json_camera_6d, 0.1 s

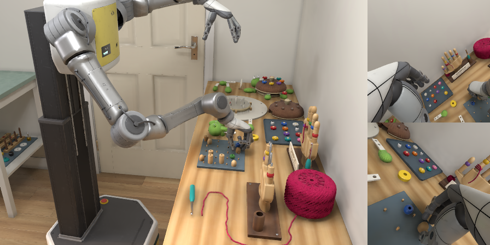R 219 98 1410, 0 90 43, 98 -9 18, 22, tips 15 31 135, 26 70 136, 7 70 135, -11 43 71. L 141 -329 1369, 0 90 43, -98 -10 20, 104, tips 9 10 133, 25 -112 135, 6 -113 135, -11 -113 131. Base. Camera 731, 0 -90 -43
{"right": {"position": [0.219, 0.098, 1.410], "rotation": [-0.197, -0.420, 0.886, 0.980, -0.085, 0.177], "gripper": 0.022, "thumb": [0.015, 0.031, 0.135], "index": [0.026, 0.070, 0.136], "middle": [0.007, 0.070, 0.135], "ring": [-0.011, 0.043, 0.071]}, "left": {"position": [0.141, -0.329, 1.369], "rotation": [-0.218, 0.421, -0.881, -0.976, -0.096, 0.196], "gripper": 0.104, "thumb": [0.009, 0.010, 0.133], "index": [0.025, -0.112, 0.135], "middle": [0.006, -0.113, 0.135], "ring": [-0.011, -0.113, 0.131]}, "base": [0.000, 0.000, 0.000]}

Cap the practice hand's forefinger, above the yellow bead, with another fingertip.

{"right": {"position": [0.219, 0.103, 1.413], "rotation": [-0.197, -0.420, 0.886, 0.980, -0.089, 0.176], "gripper": 0.019, "thumb": [0.015, 0.034, 0.135], "index": [0.026, 0.067, 0.136], "middle": [0.007, 0.069, 0.135], "ring": [-0.011, 0.043, 0.072]}, "left": {"position": [0.141, -0.329, 1.369], "rotation": [-0.218, 0.422, -0.880, -0.976, -0.096, 0.196], "gripper": 0.104, "thumb": [0.009, 0.010, 0.133], "index": [0.025, -0.112, 0.135], "middle": [0.006, -0.113, 0.135], "ring": [-0.011, -0.113, 0.131]}, "base": [0.000, 0.000, 0.000]}
